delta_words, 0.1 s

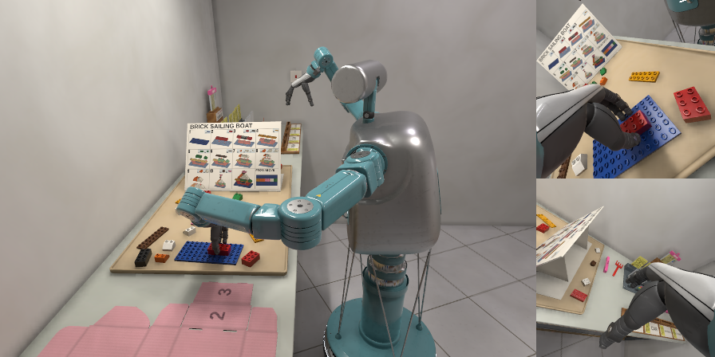R 130 293 1533, 0 100 0, -89 0 46, 96, tips 15 -12 123, 21 106 124, 4 106 125. L -176 574 843, 1 100 0, -14 1 -99, 36, tips 14 -21 124, 24 -72 125, 5 -73 125. Base. Camera 617, -2 40 92, 100 5 0

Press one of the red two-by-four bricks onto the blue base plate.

R right 0 L left 1 up 16 near 1 cw 2 open 3t501499500i498500500m499501500 B500500500
